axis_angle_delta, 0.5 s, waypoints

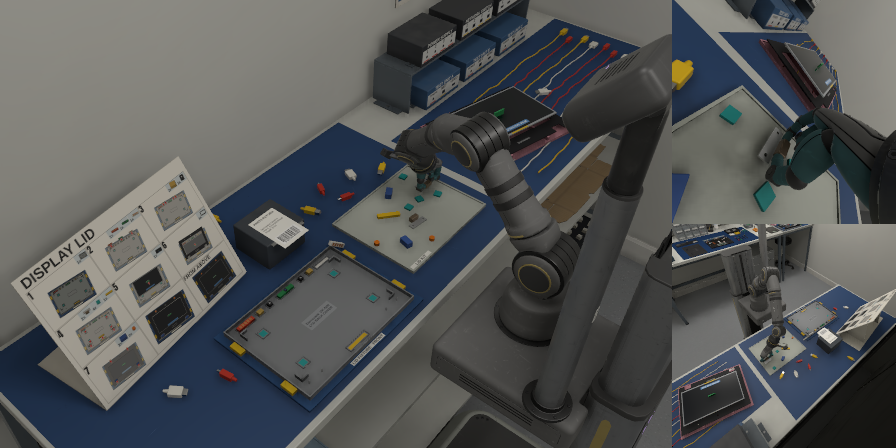R 474 -229 15, 0 0 -100, -4 -100 0, 11, tips 14 22 91, 15 54 92, 5 37 53. Base. Camera -245 970 1169, 47 -56 -68, -76 -65 0

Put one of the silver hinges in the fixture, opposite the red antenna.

position: -2.9 9.9 3.2; rotation: 0.00 0.10 -1.00 0.5; gripper: 0.0; thumb: 0.1 0.9 -0.3; index: 0.1 -1.0 -0.5; middle: 0.0 0.0 0.0
base: 0.0 0.0 0.0
